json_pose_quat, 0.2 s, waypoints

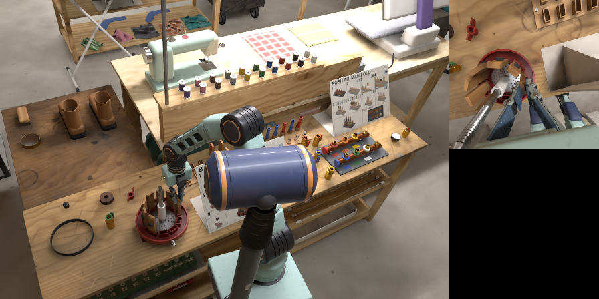R 422 182 158, 0 -1 -100, 17 -99 1, 11. Base. Camera -443 394 1378, 63 -28 -72, -33 -94 8
{"arm": {"position": [0.422, 0.182, 0.158], "rotation": [0.004, 0.997, 0.083, -0.002], "gripper": 0.011}, "base": [0.000, 0.000, 0.000]}

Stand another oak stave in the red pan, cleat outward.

{"arm": {"position": [0.422, 0.182, 0.152], "rotation": [0.004, 0.996, 0.084, -0.002], "gripper": 0.000}}
